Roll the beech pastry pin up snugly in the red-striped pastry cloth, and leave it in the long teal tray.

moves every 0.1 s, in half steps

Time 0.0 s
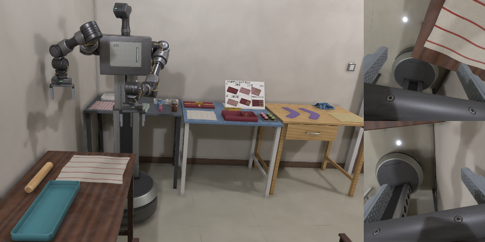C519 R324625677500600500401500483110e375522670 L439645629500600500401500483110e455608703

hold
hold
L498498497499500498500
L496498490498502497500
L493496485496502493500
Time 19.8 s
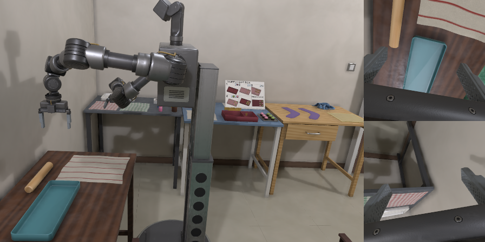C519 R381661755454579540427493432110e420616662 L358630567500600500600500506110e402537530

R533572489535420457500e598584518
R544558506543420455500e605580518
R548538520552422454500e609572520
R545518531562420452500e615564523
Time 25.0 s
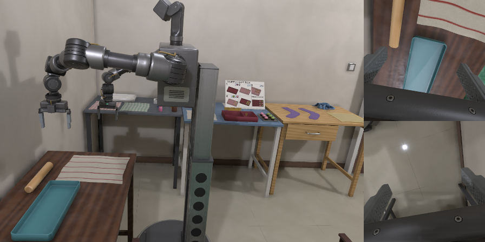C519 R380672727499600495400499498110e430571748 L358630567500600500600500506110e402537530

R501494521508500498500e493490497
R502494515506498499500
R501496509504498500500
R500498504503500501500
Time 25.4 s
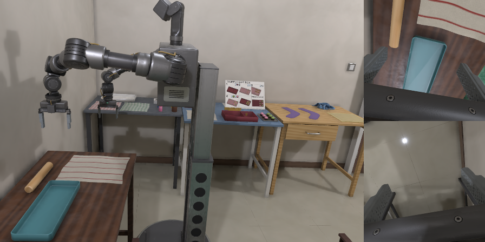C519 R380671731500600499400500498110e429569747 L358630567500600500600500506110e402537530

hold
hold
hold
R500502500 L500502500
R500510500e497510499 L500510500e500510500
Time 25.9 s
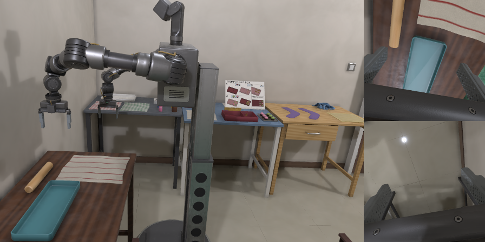C519 R380671731500600500400500498110e430569747 L358630567500600500600500506110e402537530

R500522500e497522499 L502522499e500522500
R500534500e499534498 L502534499e502536499
R499542498e499540498 L500542500e500542500
R501552497e498548497 L500552500e498550501
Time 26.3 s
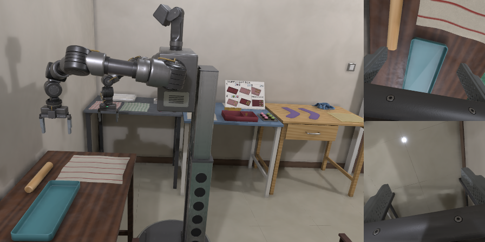C519 R380679731500600500400500498110e429576747 L358638567500600500600500506110e402544530

R502548499e498546497 L500548500e499546503
R500540500e499540498 L500540500e500540500
R500534500e500536500 L500534500e500536500
R500532500e500534500 L502532499e500534500
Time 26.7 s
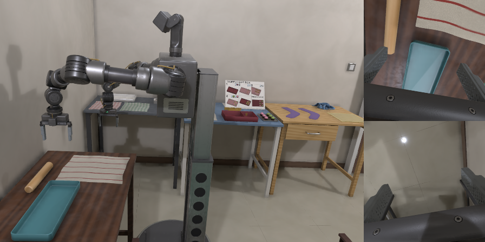C519 R380688731500600500400500498110e429584747 L358647567500600500600500505110e402553530

R500532500e498532501 L500534500e500532500
R500538500e498538501 L500540500e501538502
R500542500e500544500 L500544500e500544500
R500540500e500542500 L500540500e500542500
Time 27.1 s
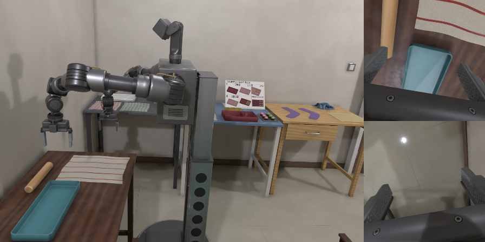C519 R380696731500600500400500498110e429592747 L358655567500600500600500506110e402561530

R500538500e500540500 L500538500e500540500
R500536500e500540500 L502536499e500538500
R500536500e500538500 L502536499e500536500
R501536502e500536500 L500536500e500536500
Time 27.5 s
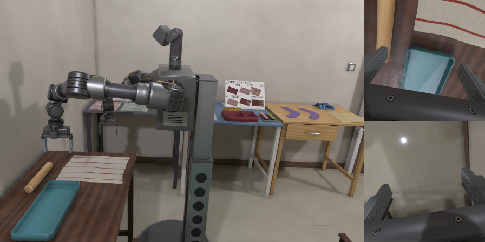C519 R380704731500600500400500498110e429600747 L358663567500600500600500506110e402569530

R502536499e500534500 L500536500e500536500
R502534499e500534500 L500534500e500534500
R500530500e498532501 L500532500e500532500
R500536500e497538499 L500536500e500536500
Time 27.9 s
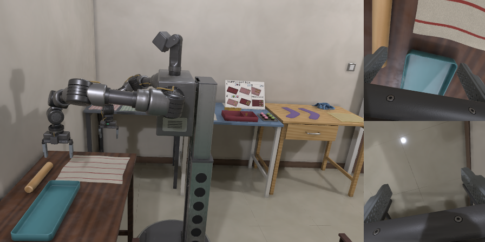C519 R380711731500600500400500498110e429607747 L358670567500600500600500506110e402576530

R500538500e500540500 L502538499e500538500
R500538500e500538500 L500538500e500538500
R500534500e500536500 L499534498e500536500
R502526499e501532502 L500528500e503532501
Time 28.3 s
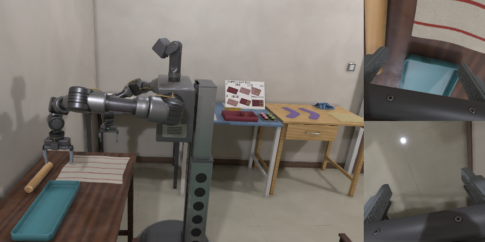C519 R380718731500600500400500498110e429615747 L358678567500600500600500505110e402583530

R500516500e500522504 L502516499e502520499
hold
hold
R502498499 L500498500
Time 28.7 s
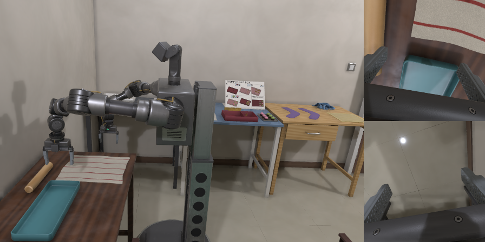C519 R380720731500600500400500498110e429618748 L358679567500600500600500505110e402586530

hold
hold
R504460483 L471504502499500503489
R510420466 L444506504500502507478
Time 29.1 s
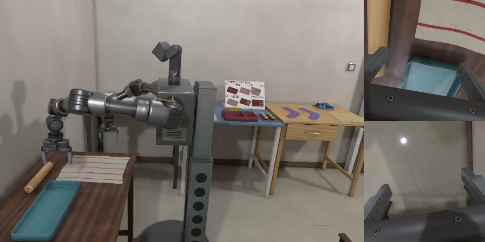C519 R381714729499600500400499498110e430616748 L354679567499600500600501505102e402586532

R512400455 L431506507501502509500
R515404451 L430506505501502509482
R519412444e491444501 L432508504499502510500
R523424434e481436493 L435512505499502510493
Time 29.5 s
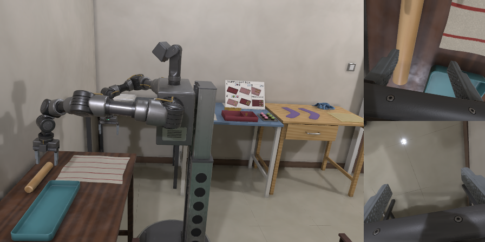C519 R384696718499600500400499498110e431607751 L341680569493600500600507504071e400591543

R527434422 L445520506498500508500
R534442414 L455526504498500508496
R536452410 L471536502501500509500
R535456413e459422460 L483542499500500507500
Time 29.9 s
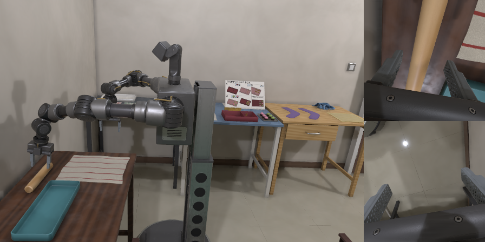C519 R391684701499600500400499498110e426599747 L333686569488599500599512504066e400600554

R524472443 L492530498500500504500
R510486478
L500500500
hold
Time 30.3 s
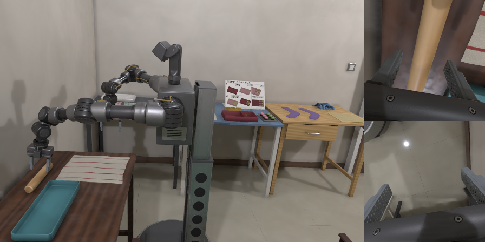C519 R393682696500600500400500498110e422590743 L332689569486599500599514503066e400603554

hold
L499526498498500508500
L496552498499500514500
L496562500500502512500
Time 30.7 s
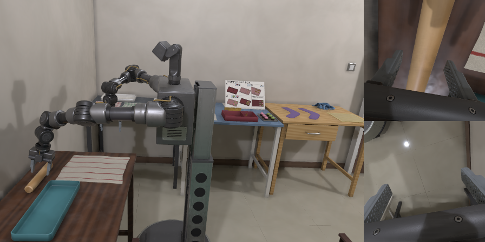C519 R393682696500600500400500498110e422590743 L332696569481598499598519503066e400605551

L491552501
L494532501
L497512502
hold
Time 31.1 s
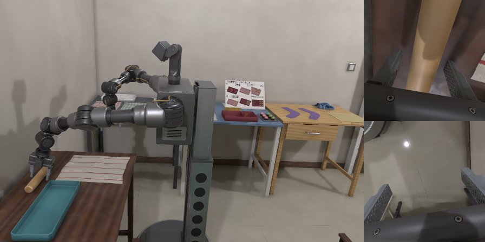C519 R393682696500600500400500498110e422590743 L330702570479598499598521503066e401611553

L502500499500500500460
hold
hold
hold
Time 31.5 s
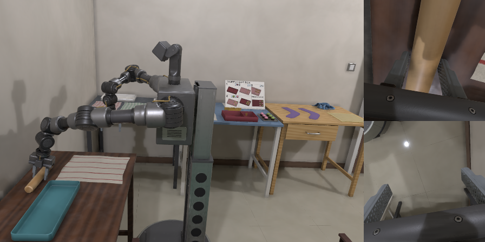C519 R393682696500600500400500498110e422590743 L330702569479598499598521503040e401611553

hold
hold
hold
hold
R512500478500500500490 L509464499
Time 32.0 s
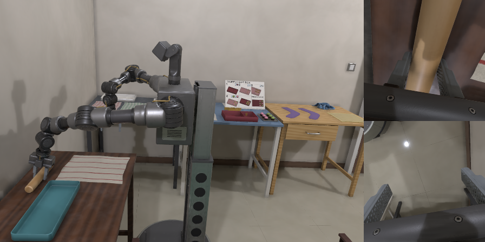C519 R393682696500600500400500498110e422590743 L331701569480598499598520503040e401611553

R524500459500500500480 L521430504
R531498448 L541424513502500499500
R532498450500500500469 L565448526501500494500
R531500451 L586474541500500493500
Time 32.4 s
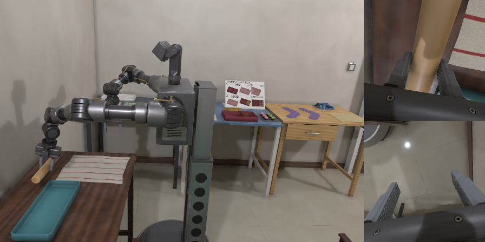C519 R399682685500600500400500498079e418590739 L341689573481598499598519503040e400598542

R529500452499500498487e472492466 L600492551499500491500
R528500450e468484456 L607502556501500490500
R530500449500500500490e467478454 L608502553501500490500
R531500448e467484450 L609502555501500490500
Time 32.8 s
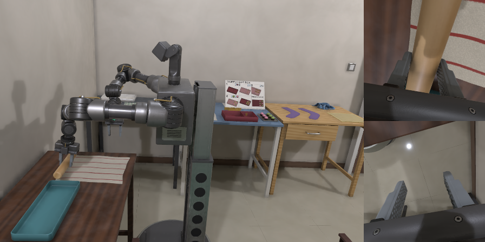C519 R405682675500600500400500498059e411588730 L362689584487599499599513503040e400595537

R531500451500500500490 L610504557501502490500
R529500452 L611504559501502490500
R529500452500500500490 L610504557501500490500
R530500449 L610504557501500490500
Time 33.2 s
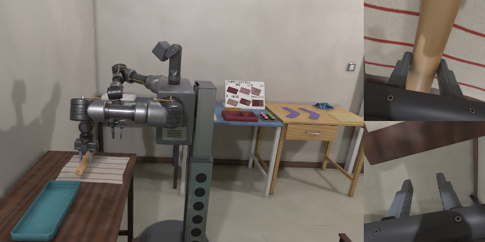C519 R411682665500600500400500498038e405587720 L385690595493600500600507503040e400597540

R531500448499500498490 L609504555501500490500
R531500451 L611504554500500488500
R528500454 L602502552499500491500e502482560
R517500471 L565502533499502494500e499476545
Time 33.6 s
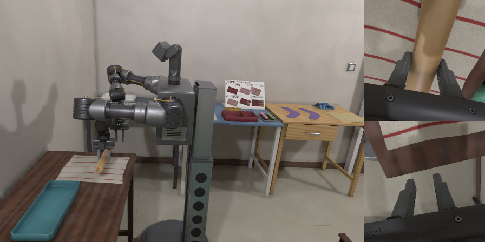C519 R416682655500600500400500498028e399587708 L406691606499600500600501502040e400599549

L526500512e500484519
hold
hold
R500498500
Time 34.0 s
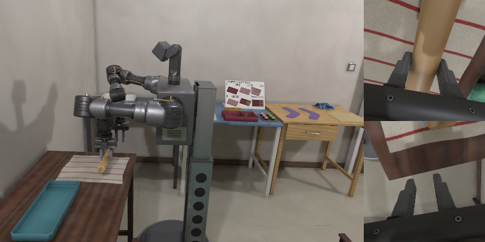C519 R417682654501600500400501498028e399587706 L407691606500600500600500502040e400597552

hold
hold
R502498499
L500498500
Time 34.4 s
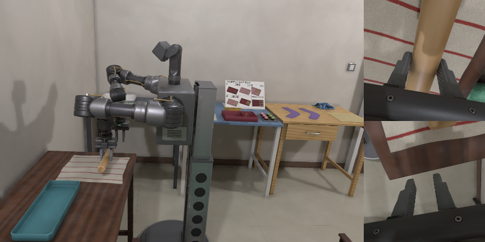C519 R417682654501600500400501498028e399587706 L407691606500600500600500502040e400597552

hold
hold
L503528501
L502556499
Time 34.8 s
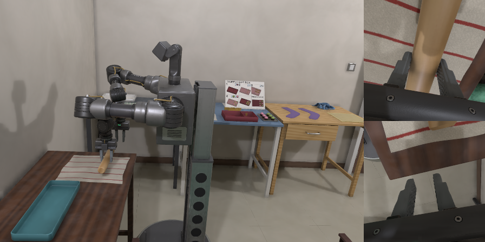C519 R417682654500600500400500498028e399587706 L407695607500600500600500502040e400598552

L502558499
L500536500502500499516
L500518500
hold
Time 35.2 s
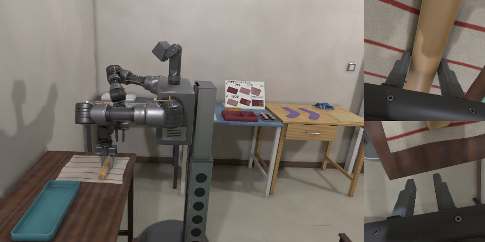C519 R417682654500600500400500498028e399587706 L407702606501600500600499502051e400605553

hold
hold
hold
hold
hold
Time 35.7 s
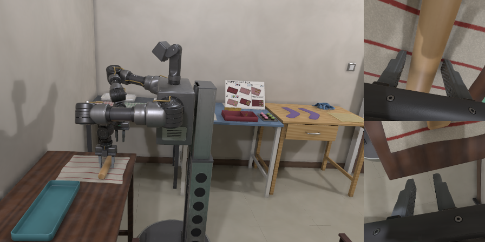C519 R417682654501600500400501498028e399587706 L407702606501600500600499502056e400605553

L501468494
R503502498 L503438486500500500496
R514510484 L515436474
R525520468 L529454463500500500489e500448474
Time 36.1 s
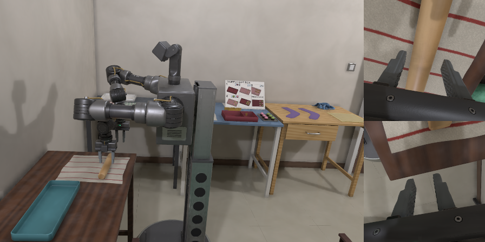C519 R418683653500600500400500498028e398588704 L408692604500600500600500502053e400599549

R529524459 L547476447
R529526459 L559494436500500500492
R531528460e486524431 L566506431
R530526461 L562508433500500500496
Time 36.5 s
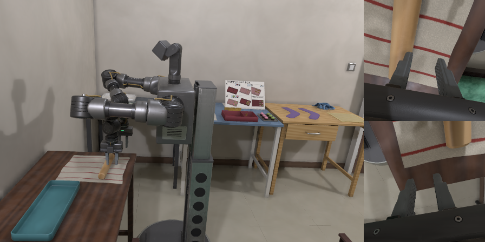C519 R424688645501600500400501498028e394593691 L419690592500600500600500502037e400595540

R527530464 L554518439
R524534471 L545530447499498498495
R520544476 L539542453
R515544482 L530544458e506542475
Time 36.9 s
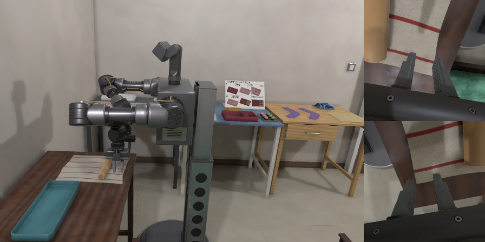C519 R429695638500600500400500498028e393601680 L429696580500600500600500503028e401602533

R508530490 L519528474e504524488
hold
hold
hold
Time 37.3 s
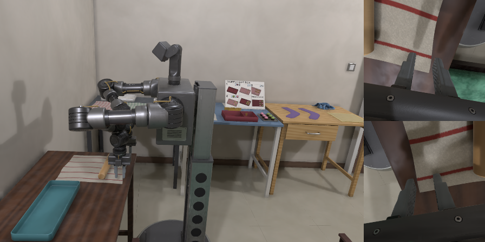C519 R430699637500600500400500498028e393605678 L432699577500600500600500503028e401605531

R500500500 L500500500
hold
hold
R499500498 L500500500
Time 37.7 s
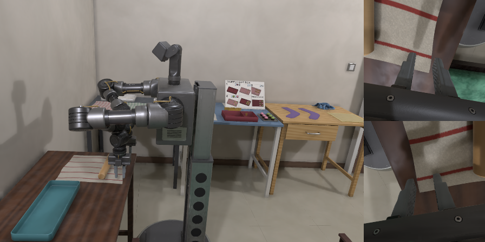C519 R430699637500600500400500498028e393605678 L432699577500600500600500503028e401605531

hold
hold
hold
R503512501 L500514500
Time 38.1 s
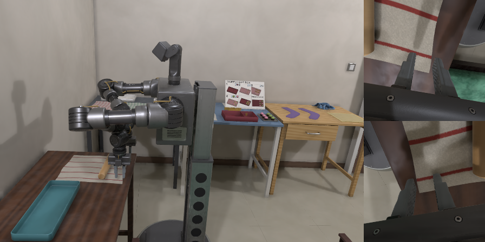C519 R430699637500600500400500498028e393605678 L432699577500600500600500502028e401605531

R506524501 L502526499
R506526501 L502526499
R503520501500500500493 L499518498500502500493
R500510500 L497510499
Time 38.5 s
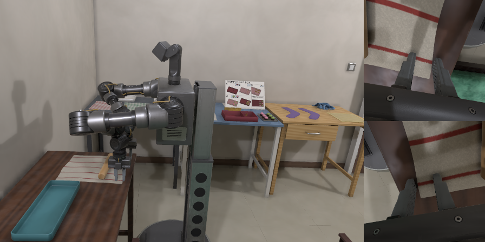C519 R430704637500600500400500498024e393610678 L432704577500600500600500502028e402609530

R496506500500500500486 L496506500500500500490
R493506500 L493506500500500500490
R493506500502500499494 L490506499500500500490
R491506501 L490506499
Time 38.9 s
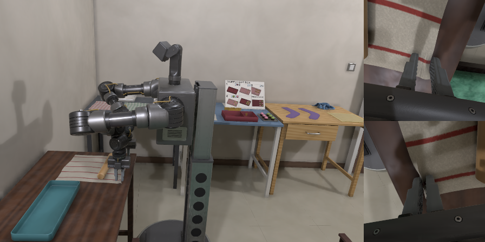C519 R430704637500600500400500498007e393610678 L431704577500600500600500502018e402609530

R494506501500500500495 L493506500500500500490
R493506500 L493506500500500500491
R494506501 L494506499500500500495
R494506501
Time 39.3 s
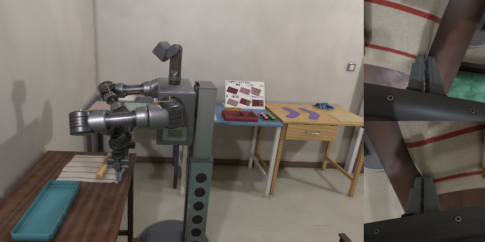C519 R429704637500600500400500498002e393609679 L430704577500600500600500502004e402609530

R494506501
hold
hold
hold
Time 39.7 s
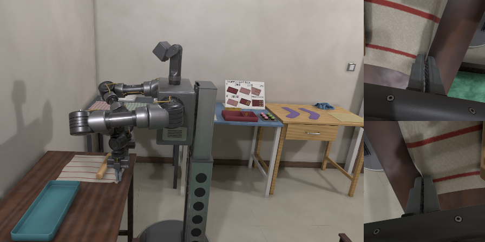C519 R429704637500600500400500498002e393609679 L430704577500600500600500502004e402609530

R482484502500500493500 L482484497500500493500
R469464503502500487500 L469464496500500488500
R459452502499500484500 L459452495501498486500
R459454502499500484500 L460454496501500483500
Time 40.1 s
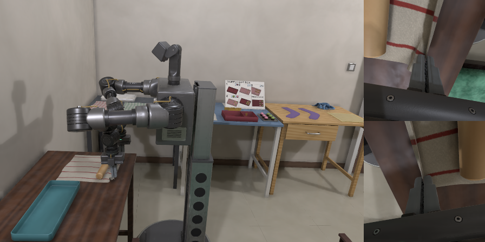C519 R422697637509600500400509498002e393603685 L423697576508600500600492502002e402603524

R454458502500500481500 L456458497500500481500
R452466502502500480500 L451466497499500479500
R446476500502500480500e503474512 L446476496499500479500
R444486501502500480500e501480502 L444486497501500478500
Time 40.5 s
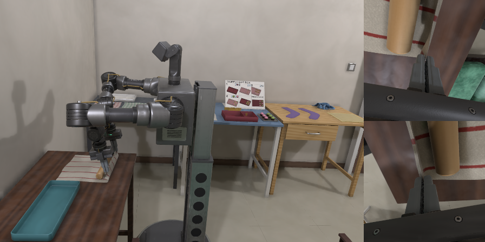C519 R412690637523597500403523498002e394597691 L413690576523597501597477502002e403597521

R444496501500500481500 L446494496500500481500
R448504499500500481500 L449504496501500483500e496498524
R453510500501500483500 L452510499499500484500
R458516500502500487500 L457516498499500487500
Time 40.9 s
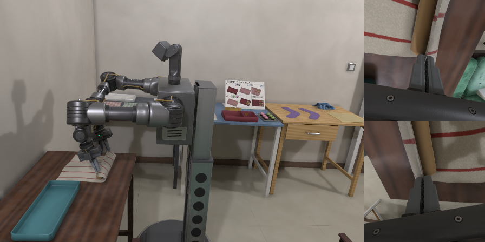C519 R401691637535594500407535498002e394596689 L403691576535594501594465502002e402596525

R465522500503500489500 L466522498500500488500
R472524501501500490500 L475524497499500491500
R481526500502500492500 L482526497499500491500
R488524500501500494513 L487524498499500494513
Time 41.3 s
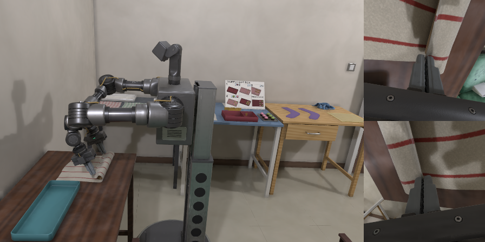C519 R396696637542591501409542498002e393600683 L397696575542591501591458502002e401600531

R494516501 L493516500
hold
hold
hold
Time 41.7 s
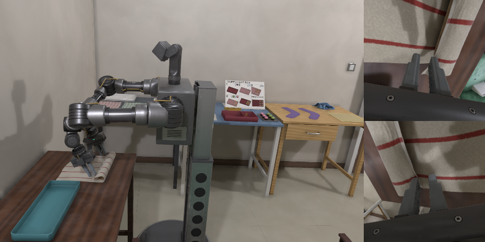C519 R395697637542591501409542498015e393601682 L397697575542591501591458502015e401601533

hold
R499498498 L498496501
R497482495500500512500 L496480505500500512500
R496464490499500524500 L495464510499500524500
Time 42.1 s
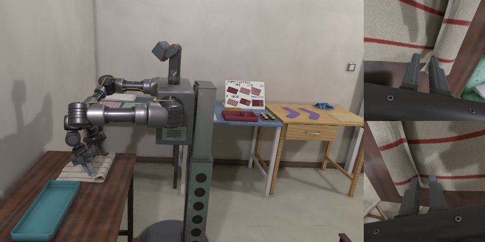C519 R395695636538593501407538498015e393600683 L396695576537593501593463502015e401600532

R506462487500500531500 L507464515500500531500
R522474482500500531497 L521476520500500531497
R536490478499500529497 L534490521500500531500
R546500476497500530500 L543500525499500529500e500490500
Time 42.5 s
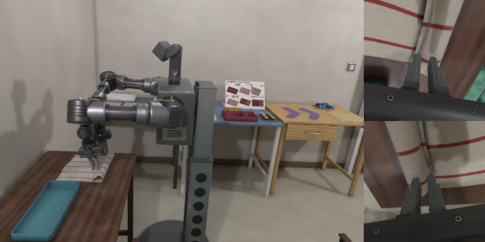C519 R400691632517599501401517498012e393595686 L401691580516599500599484502012e402595526

R552504478499500529500 L552504527499500529500
R550502479499500529500 L549502526499500529500
R534502486e497494469 L533500515
Re499492484 L513500506501500506500
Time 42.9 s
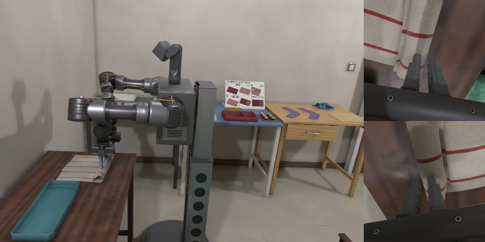C519 R408691629500600500400500498012e393595681 L409691584500600500600500502012e401594530

R499502498500500500500 L500502500
R498502501
hold
R506504501 L504506500
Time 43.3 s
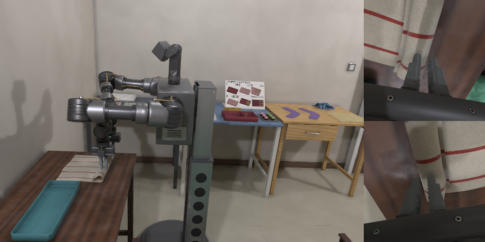C519 R408691629500600500400500498012e393594680 L409691584500600501600500502012e401595530

R514518501 L512518500
R503520501 L498522501
R472512501 L469512500
R446502500 L445504499
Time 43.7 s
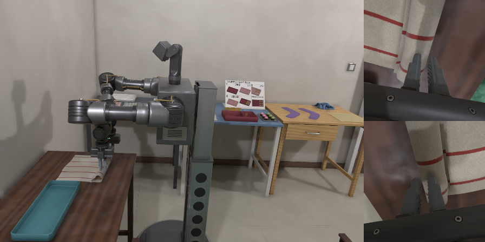C519 R406693629500600500400500498012e393596681 L406694584500600501600500502012e401597530

R436504499 L435504498499500498500
R433504499 L432504497
R435504498500500500500 L435504498
R450496498 L451504497
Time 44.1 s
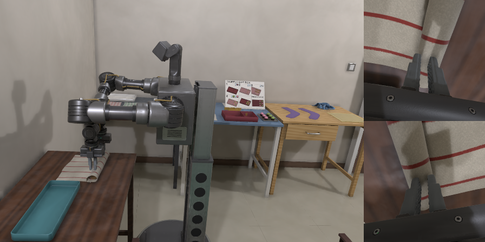C519 R393693629500600500400501498012e393596682 L393693584501600500600499502013e401596530

R474482500 L473506498
R512480500 L490506499
R555492501
R562504502
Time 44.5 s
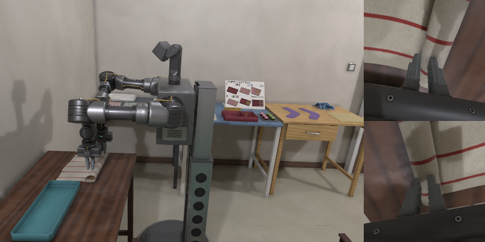C519 R398691629500600500400500498012e393594683 L391693584501600500600499502013e401596531

R538506500
hold
hold
hold
